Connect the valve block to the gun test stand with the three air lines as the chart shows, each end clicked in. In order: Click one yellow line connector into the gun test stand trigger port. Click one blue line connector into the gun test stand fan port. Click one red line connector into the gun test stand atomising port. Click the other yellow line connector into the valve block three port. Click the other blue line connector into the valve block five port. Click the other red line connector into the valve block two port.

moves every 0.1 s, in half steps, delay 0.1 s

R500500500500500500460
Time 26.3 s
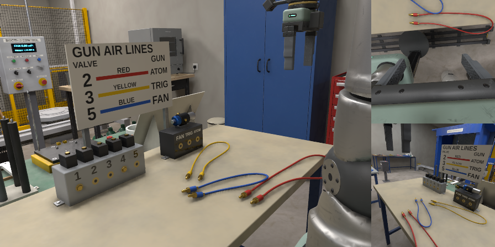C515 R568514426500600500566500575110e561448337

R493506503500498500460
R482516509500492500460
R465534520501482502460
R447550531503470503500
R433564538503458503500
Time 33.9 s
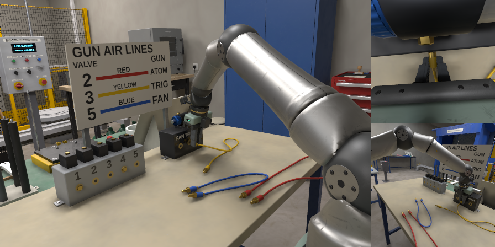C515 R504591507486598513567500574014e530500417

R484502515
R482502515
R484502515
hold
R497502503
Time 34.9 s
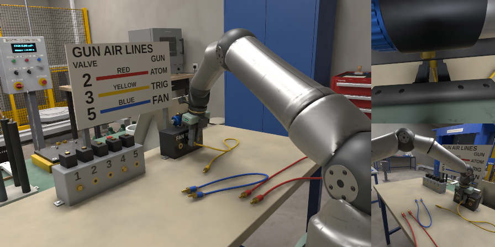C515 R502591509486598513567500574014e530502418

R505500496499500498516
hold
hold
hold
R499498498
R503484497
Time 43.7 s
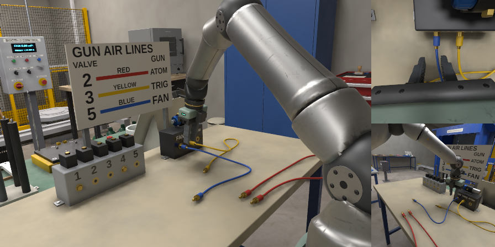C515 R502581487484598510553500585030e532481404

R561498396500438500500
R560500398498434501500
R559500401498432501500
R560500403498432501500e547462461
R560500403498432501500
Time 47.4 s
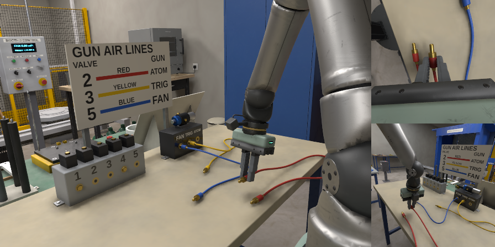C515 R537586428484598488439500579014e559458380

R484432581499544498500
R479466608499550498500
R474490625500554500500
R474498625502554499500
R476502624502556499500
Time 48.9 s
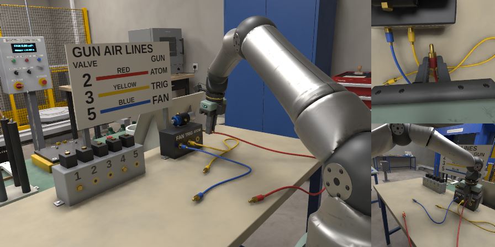C515 R518582511486598511564500577014e539498419

R492538507
R497516503
R499506503
R500502500
hold
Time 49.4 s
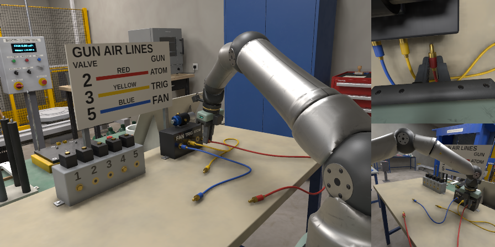C515 R516590513487598512567500574014e538504421

hold
hold
hold
hold
hold
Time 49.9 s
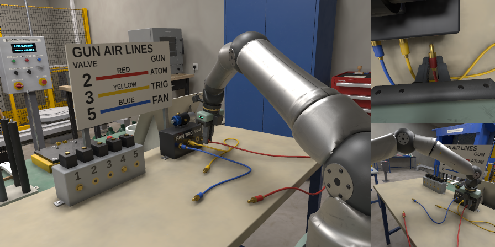C515 R516591513487598512567500574014e538504421

R494500507
R487500511503500501500
R487502511
R489498511
R489500511
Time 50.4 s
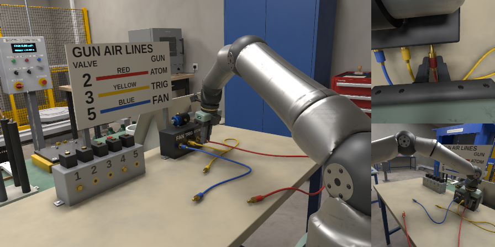C515 R514591515486598513567500574014e537506422

R487500511
R486500514
R484500515
R484500515
R482500515
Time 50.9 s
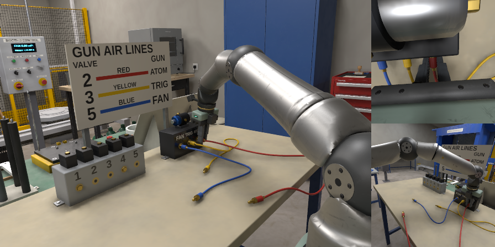C515 R511591518487598512567500574014e536512424

R482502515
R490500508
R497500503503502503500
R501500497
R503500497
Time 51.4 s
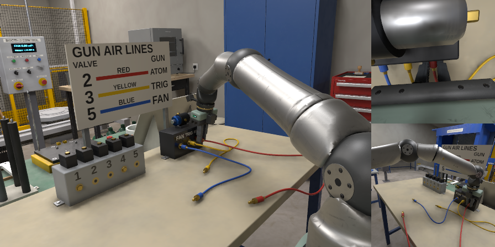C515 R511591518486598513567500574014e536512424

R503500497
hold
hold
R503500497499500498516
hold
hold
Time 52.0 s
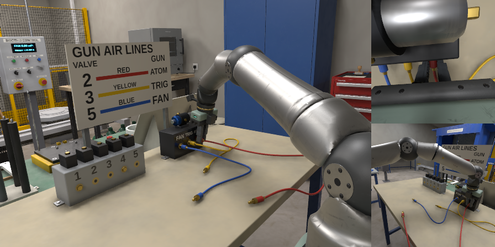C515 R511591518486598513568500574028e536512424

hold
R501492497
R504476494
R506462483500490500500
R506454466499472503500e507442474
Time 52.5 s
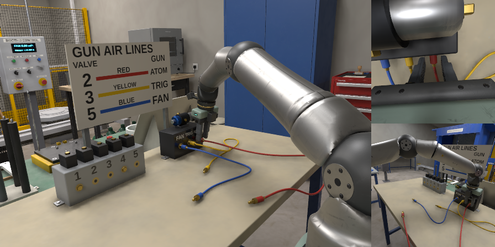C515 R512586516486598513565499576030e536507422

R505460451499454503500
R503476445500440500500
R503492445500434500500
R501498446500434500500
R500500449500434500500
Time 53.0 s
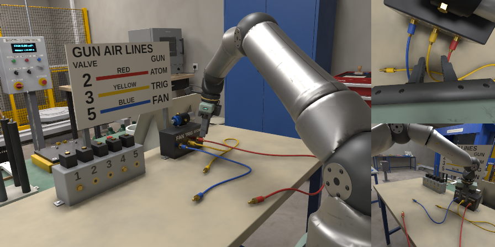C515 R513580502480598504516499599030e541493416

R501500451498434501500
R501500452498434501500
R501502452500434500500
R501502452500434500500
R503506452498432501500
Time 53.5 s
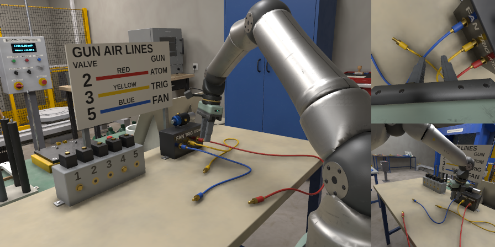C515 R513581490482598493460499592030e545488414

R505510451498434501500
R505514451500438500500
R504518454500444500500
R502520459500452500500
R501520470500464500500
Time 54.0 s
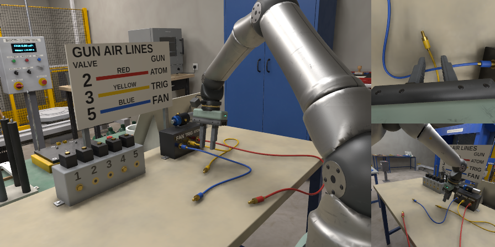C515 R514585476489598483414500551030e549484411

R502518478498476501500
R501514487497486499500
R500506494
hold
hold
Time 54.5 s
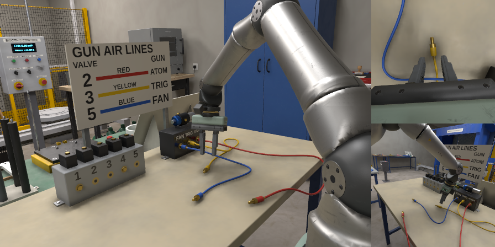C515 R514588472492598481408500540030e549484412

R499518496500498500500
R497536493
R496544491500498500500
R496544491
R497538493500498500500
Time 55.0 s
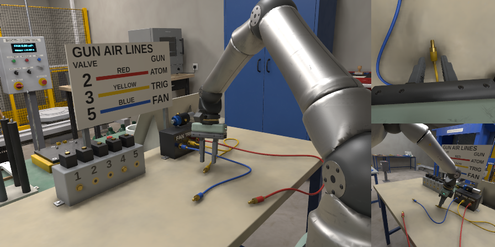C515 R514595471492598480408500538030e548487413

R498526494
R499512496
hold
hold
R500500500501500502470
hold
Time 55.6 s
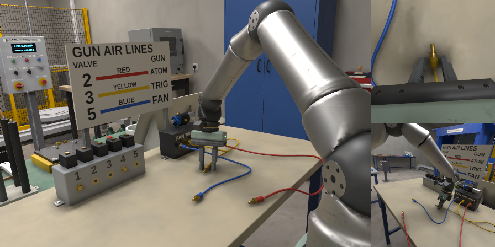C515 R513600469492598480407500538030e548489415

hold
hold
R500496500
R497484499
R493468498500502500500
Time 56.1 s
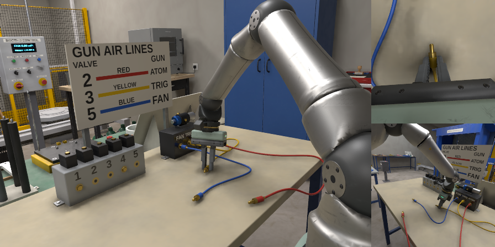C515 R513599469492598481407500538014e548488414

R486442492499516498500
R475424486499530498500
R453428473500546500500
R434444461500558500500
R426468457500562500500
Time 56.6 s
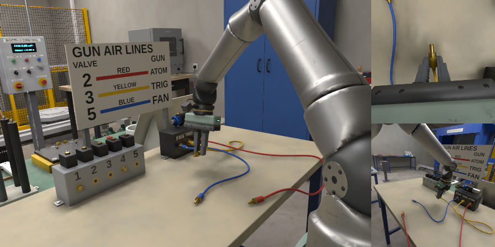C515 R505583465487598484421500562014e546479407

R426488457500564500500e455470455
R427498459500564500500e452476458
R429498458501562497500e457480461
R434500461499562498500e459484460
R432500461500564500500
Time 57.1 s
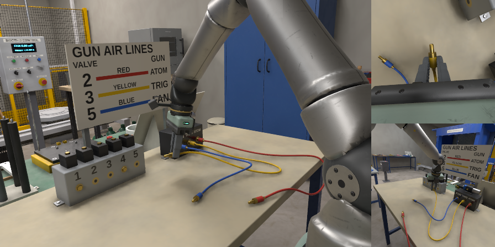C515 R483580452481598495477500597014e533470392

R432500461500564500500
R432500461500564500500
R431500458500564500500
R426500457500564500500
R421508459499560498500
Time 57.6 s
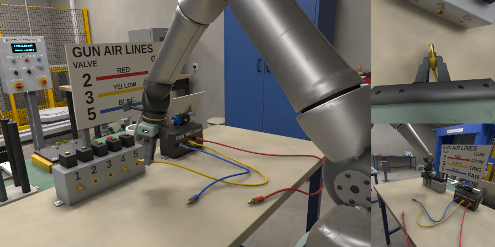C515 R466580442481598506531500595014e522468382

R420520464499556498500
R433534480500544500500
R450542498500530500500
R469538508500516500500
R481528507
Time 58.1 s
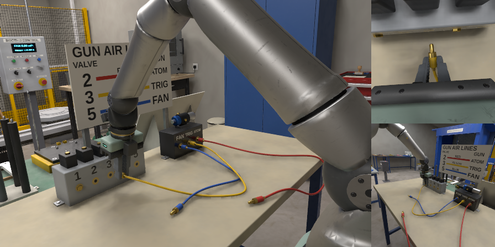C515 R449588436486598512566500575014e505475374

R493512505
hold
R502500499
hold
R500500500
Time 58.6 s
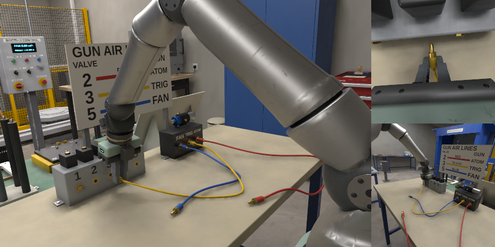C515 R447591437486598513567500574014e502478375

R498500501
R495500504
R491500510499502498500
R489500511
R487500511
R489500511
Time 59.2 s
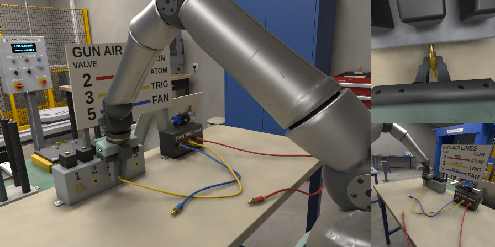C515 R446591439487598512568500574014e501479376

R487500511
R486500514
R484500515500500500500
R484500515
R481502518
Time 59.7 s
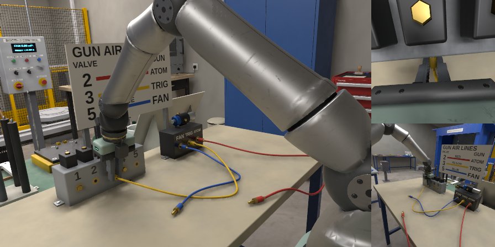C515 R443591441488599512568500574014e499482378

hold
hold
R495502504
R502502499
R503500497
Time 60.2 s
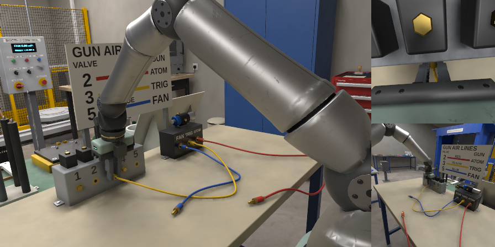C515 R442591442488599511567500574014e499483379

R503500497
hold
hold
R503500497498500501516
hold
hold
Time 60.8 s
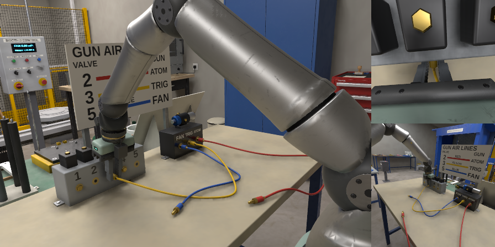C515 R442591442486598512568500574030e499482378

hold
R502492499
R505476496
R517462489502490499500
R536452478502474499500
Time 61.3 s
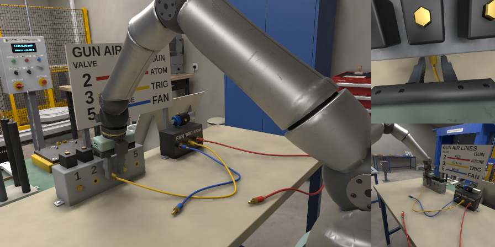C515 R444586441486598512565500576030e502479377

R551458470500458500500
R558478467500444500500
R558494465500436500500
R556498466498434501500
R554500469498436501500
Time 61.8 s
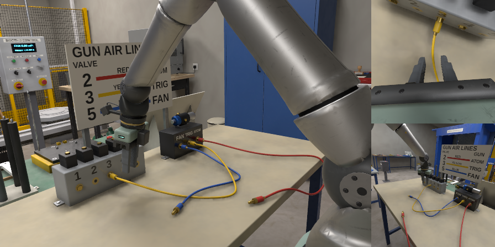C515 R458580433482598505525500597030e516469377

R551500470500436500500e543482507
R551500470500434500500e541484506
R551500470498434501500e540486509
R551500472498436501500e540488509
R553504469498436501500e537490507
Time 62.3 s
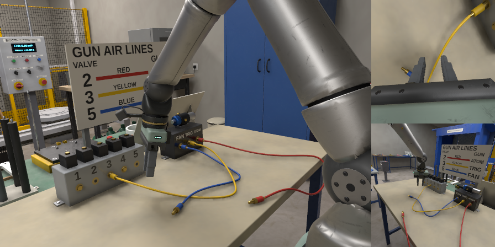C515 R472580425482598493464500593030e529463379

R555508471500436500500
R555512471500438500500
R553518469498446501500
R546522474498454501500
R538524481500466500500
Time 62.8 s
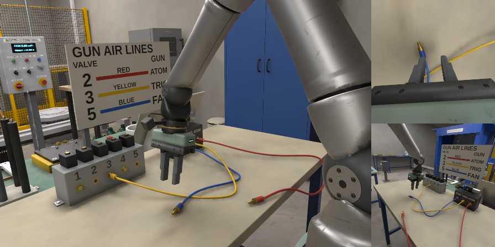C515 R487584416488598484419500559030e538461381

R527522486500478500500
R516516492500486500500
hold
hold
hold
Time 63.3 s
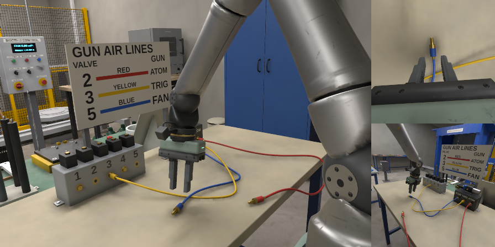C515 R492588414490598482411500546030e540462383

R499518496
R500536494
R497544493
R496544491
R497536493
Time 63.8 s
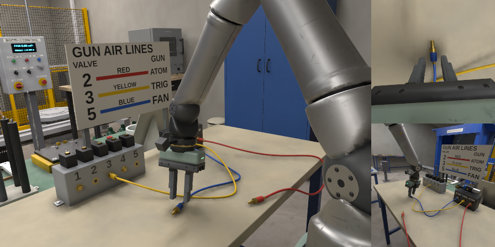C515 R491595412490598482411500546030e537465386

R499526496
R499512498500500500500
hold
hold
R500500500500500500470
hold
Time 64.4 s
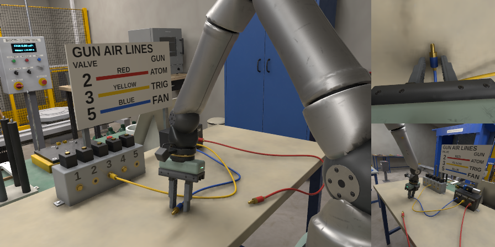C515 R491600411490598482411500546030e535467390

hold
hold
R498496501
R497484503
R496466506500502500500
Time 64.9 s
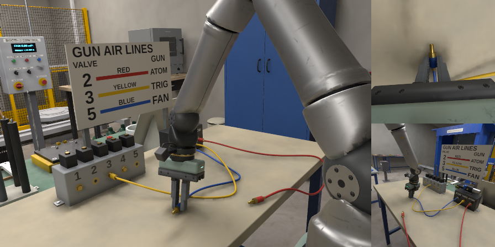C515 R491599412490598482411500546014e535467390

R494444513500520500500
R488430519500540500500
R482436530500554500500
R476450543500564500500
R470468552499566498500
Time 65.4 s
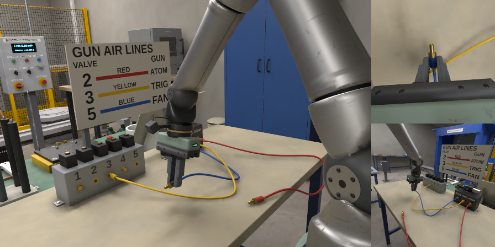C515 R487584417485598486431500572014e539461381

R468482552499566498500
R469494554500566500500
R471496554502566499500
R471500554502566499500
R471502554502566499500
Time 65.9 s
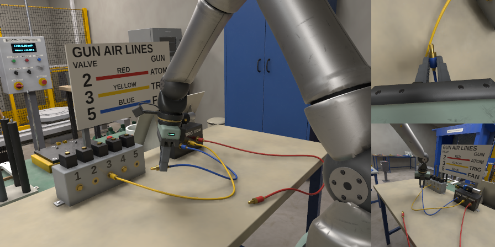C515 R479580432481598497487500599014e533462380

R472502556500566500500
R470504556500566500500
R468512557500564500500
R467520555502560499500
R469530548502550499500e440542510
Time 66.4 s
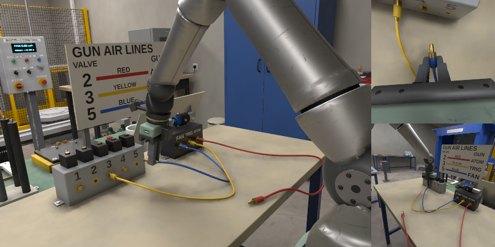C515 R471582448483598509548501588014e521468382

R472538538500538500500
R478534526500522500500
R487526516
R494514507
hold
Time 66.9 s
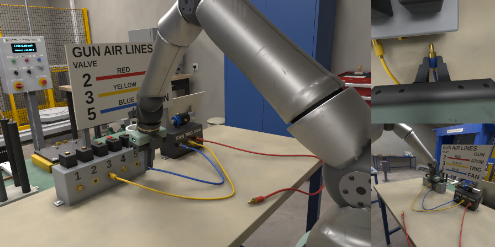C515 R465591455486598513567500574014e510478386

hold
hold
R493502505499500498500
R486502509499502498500
R485502510497502499500
R489498511
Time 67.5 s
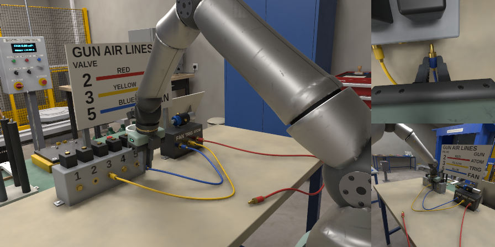C515 R463591457487598512567500574014e508481387

R489500511500500500500
R487502511
R485500512
R482500515
R484500515
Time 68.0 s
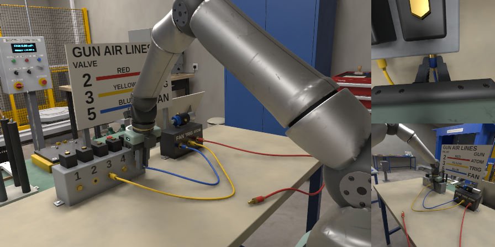C515 R460591460487599511568500574014e506484389

R482500515
R484502515
R488500509
R495500504
R501500497
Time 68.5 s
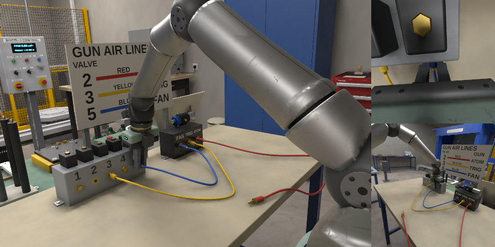C515 R459591461488599511567500574014e506485390

R503500497
hold
hold
R502500495500500500516
hold
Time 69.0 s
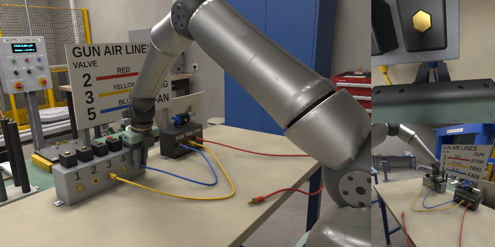C515 R459591461487598512567500574014e506484389

hold
hold
R502492499
R506478498
R519462488500496500500
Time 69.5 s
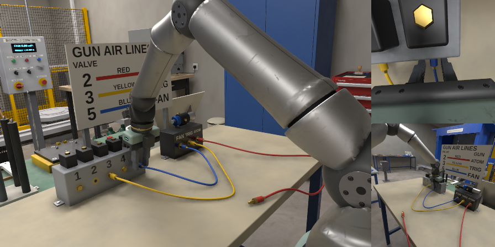C515 R459590460487598512568500574030e507483388

R543448477500490500500
R570456465500480500500
R592478455500470500500
R605494450500464500500
R609498448500458500500
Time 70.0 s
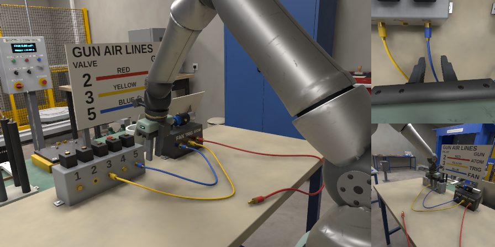C515 R477580451484598510553500585030e524467382

R609500448498454501500
R608500446498452501500
R608500446500450500500
R608500446500448500500
R609500448498450501500
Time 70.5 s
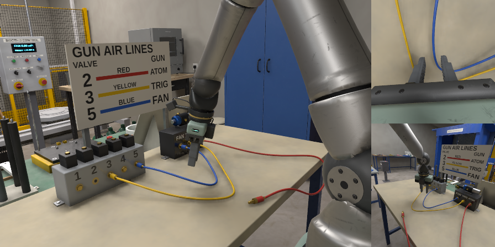C515 R504580438481598504515499599030e542459378

R609500448498452501500
R606504447498456501500
R601510451498462501500
R589518458500468500500
R573526466500476500500
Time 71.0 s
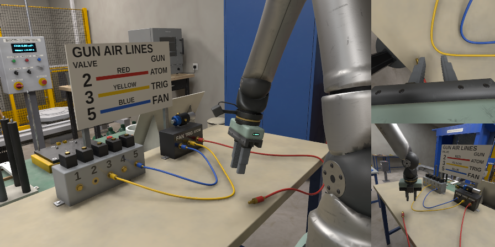C515 R536582423480598494470500595030e558454371

R550528475500484500500e509504512
R533526485499490498500e503506514
R516518492499494498500e502506512
R507506497
hold
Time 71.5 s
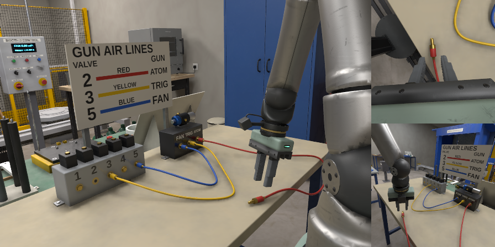C515 R546588418481598492459500591030e560455373

hold
hold
R496518500
R493536498
R490544497
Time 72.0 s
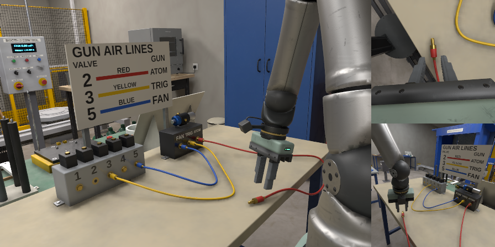C515 R546590418481598492459500591030e560455375

R492544497
R494536496
R495526498
hold
R500504500
